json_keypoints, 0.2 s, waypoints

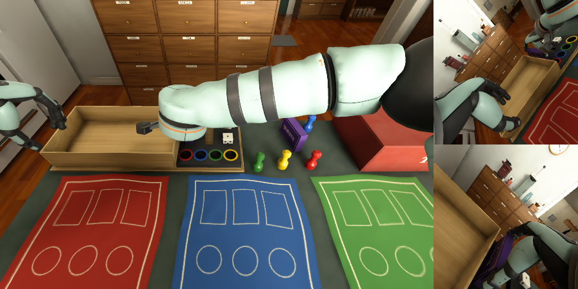R 646 73 62, 26 5 -96, 97 0 26, 81, tips 12 -10 103, 17 92 103, 3 89 106. L 494 278 171, 0 0 -100, -98 17 0, 35, tips 12 -15 104, 18 -63 106, 3 -63 105. Base. Head 0 28. Camera 268 2 400, 66 0 -75, 0 -100 0
{"right": {"points": [614.4, 67.4, 177.5, 597.3, 73.3, 48.7, 694.3, 73.6, 75.0], "thumb": [12.3, -9.9, 103.2], "index": [17.3, 92.5, 102.8], "middle": [3.2, 89.1, 105.6]}, "left": {"points": [493.3, 278.7, 290.6, 466.5, 283.0, 170.5, 520.9, 273.4, 170.7], "thumb": [12.2, -15.1, 104.3], "index": [17.8, -63.2, 105.6], "middle": [3.4, -62.8, 104.9]}, "base": [0.0, 0.0, 0.000], "head": [0.002, 0.488]}

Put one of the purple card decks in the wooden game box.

{"right": {"points": [613.9, 67.2, 172.8, 600.3, 73.2, 44.9, 690.4, 73.5, 69.5], "thumb": [12.8, 4.7, 106.4], "index": [16.9, 80.2, 106.8], "middle": [3.6, 83.3, 106.1]}, "left": {"points": [493.3, 278.8, 290.6, 466.5, 283.1, 170.5, 520.9, 273.5, 170.7], "thumb": [12.3, -15.2, 104.3], "index": [17.8, -63.9, 105.5], "middle": [3.5, -62.0, 104.9]}, "base": [-0.1, 0.0, 0.000]}
